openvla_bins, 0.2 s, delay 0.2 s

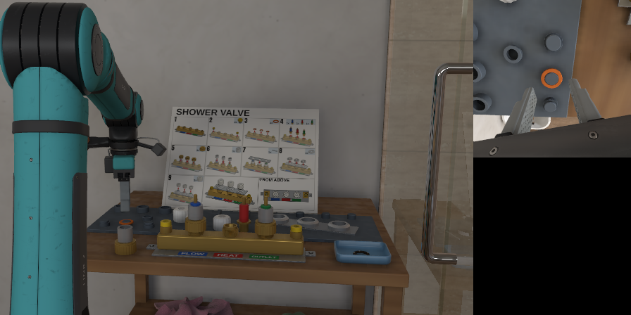R -265 109 1328, -1 98 18, 17 18 -97, 45. Camera 421, 1 -98 -19

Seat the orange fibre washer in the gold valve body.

128 138 130 128 126 128 105
